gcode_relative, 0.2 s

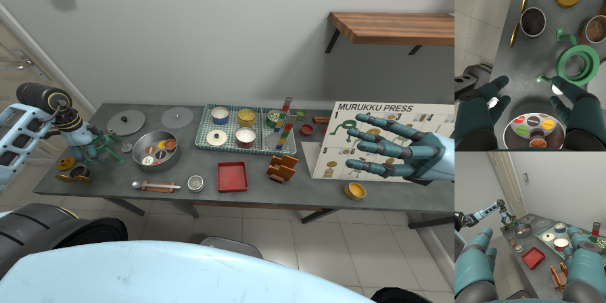R 360 -198 1148, 34 93 -15, 89 -37 -26, 112, tips 19 -66 131, 19 66 131, -19 66 131, -19 -66 131. L 329 536 926, -5 11 -99, 87 50 1, 66, tips 18 41 131, 19 -41 131, -19 -41 131, -19 41 131. Base. Head 12 55. Camera 122 15 1375, 56 12 -82, 20 -98 0

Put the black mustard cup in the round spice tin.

T2 G91 G1 X-3.8 Y8.9 Z0.5 A-0.9 B-0.6 C7.6 S66.3
